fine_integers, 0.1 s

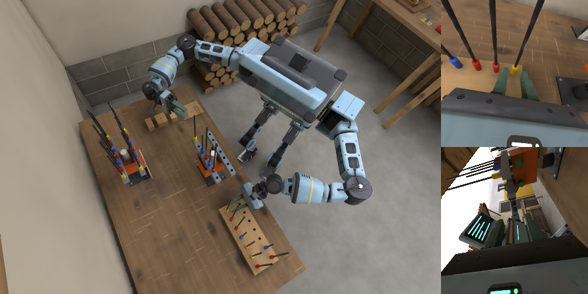R 492 -321 938, -7 100 0, 0 0 -100, 44. L 664 115 824, 73 -38 -57, -46 -89 0, 26. Base. Camera 948 181 1876, -40 -25 -88, -63 78 7
49229,-32136,93788,-15669,-496,552,4404,66402,11483,82433,25257,-6198,13295,2648,0,0,0

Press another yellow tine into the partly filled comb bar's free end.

49243,-32146,93767,-15668,-493,554,4404,67658,10796,81433,25262,-6190,13296,2648,5,0,-1
